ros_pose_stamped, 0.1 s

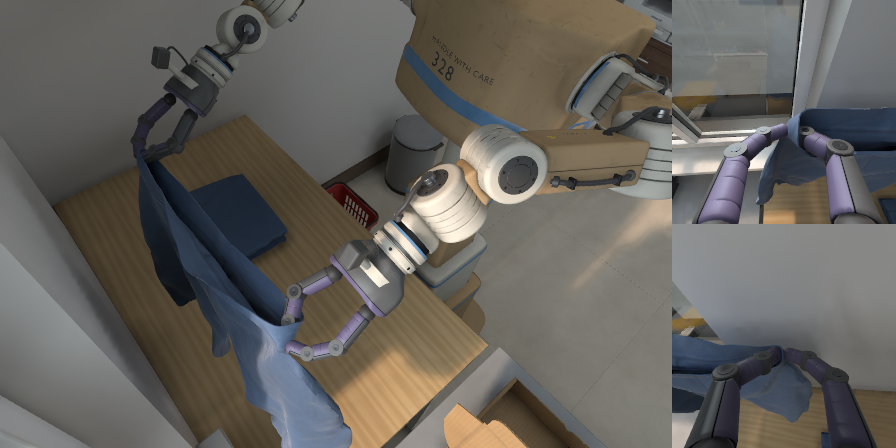R 726 -109 648, 87 13 -47, 8 -99 -13, 0, tips 0 -9 143, 0 7 143. L 723 266 647, 88 -5 -47, -3 -100 5, 0, tips 0 11 145, 0 -2 142. Base. Camera 833 445 1157, -40 -44 -80, -78 63 4
right_pose: {position: {x: 0.7257, y: -0.1095, z: 0.6475}, orientation: {x: -0.858, y: -0.003, z: -0.509, w: 0.076}}
right_gripper: {position: 0.0000}
right_thumb: {thumb_x: 0.0000, thumb_y: -0.0092, thumb_z: 0.1426}
right_index: {index_x: 0.0000, index_y: 0.0066, index_z: 0.1426}
left_pose: {position: {x: 0.7229, y: 0.2662, z: 0.6467}, orientation: {x: 0.858, y: 0.002, z: 0.513, w: 0.029}}
left_gripper: {position: 0.0000}
left_thumb: {thumb_x: 0.0000, thumb_y: 0.0108, thumb_z: 0.1454}
left_index: {index_x: 0.0000, index_y: -0.0020, index_z: 0.1422}
base: {forward: 0.0000, left: 0.0000, turn_left: 0.000}

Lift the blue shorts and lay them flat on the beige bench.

right_pose: {position: {x: 0.7252, y: -0.1093, z: 0.6253}, orientation: {x: -0.858, y: -0.003, z: -0.509, w: 0.076}}
right_thumb: {thumb_x: 0.0000, thumb_y: 0.0155, thumb_z: 0.1274}
right_index: {index_x: 0.0000, index_y: -0.0292, index_z: 0.1168}
left_pose: {position: {x: 0.7228, y: 0.2662, z: 0.6245}, orientation: {x: 0.857, y: 0.002, z: 0.514, w: 0.029}}
left_thumb: {thumb_x: 0.0000, thumb_y: -0.0199, thumb_z: 0.1249}
left_index: {index_x: 0.0000, index_y: 0.0334, index_z: 0.1143}
base: {forward: 0.0001, left: -0.0001, turn_left: 0.000}
